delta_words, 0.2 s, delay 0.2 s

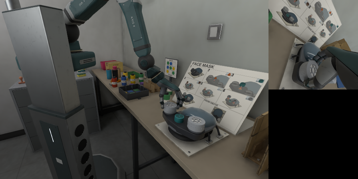R 164 305 569, -1 97 -23, 100 -1 -5, 51, tips 12 12 125, 22 79 126, 4 78 125. Base. Camera 420, -1 36 93, 100 3 0

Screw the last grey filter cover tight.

R up 1 near 1 tipaway 9 cw 12 tipright 1 close 15t507540489i499474494m500485496 B500500500
